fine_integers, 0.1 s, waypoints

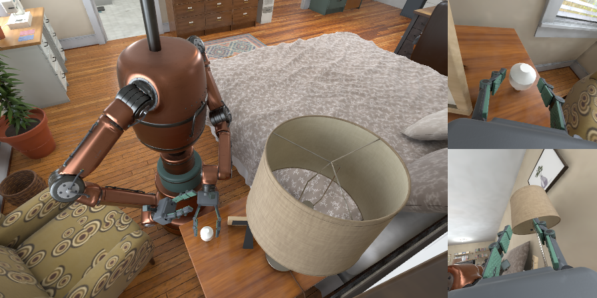R 316 -441 295, 73 15 67, 20 -98 0, 58. L 377 -445 67, 23 -80 -56, -96 -28 0, 83. Camera 581 -831 1079, -21 65 -73, 95 32 1
31558,-44132,29498,-12004,-1220,-26994,5774,37696,-44545,6718,18913,-14151,10074,8274

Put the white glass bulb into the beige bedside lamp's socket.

31597,-44127,29526,-11997,-1230,-26993,5775,37748,-44590,6586,18972,-14086,10064,8272
